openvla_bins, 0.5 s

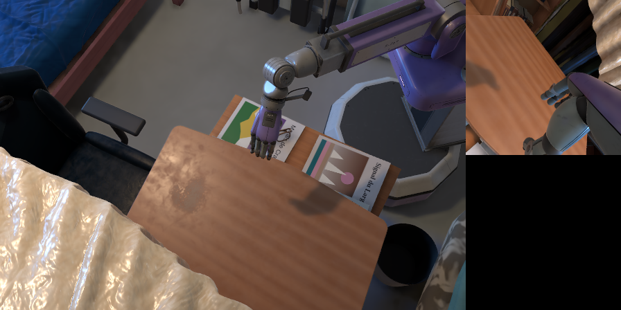R 109 -33 1350, 2 39 92, -26 89 -38, 68, tips 15 6 122, 21 89 123, 4 89 123, -12 90 120, -28 90 104. Camera 2164, -10 -40 -91

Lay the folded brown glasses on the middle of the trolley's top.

120 103 178 109 72 84 186 128 128 128 128 128 128 128 128 128 128 128 128 128 128 128
